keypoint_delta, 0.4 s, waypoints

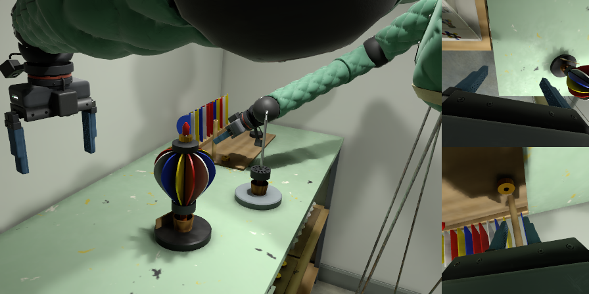R 23 462 1298, -69 64 33, -44 -1 -90, 33. L -255 256 599, 1 100 0, 61 0 80, 110. Base. Camera 547, 2 35 93, 100 -6 0

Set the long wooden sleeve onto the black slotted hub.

R483516509 L500500500500500500500500500 B500500500
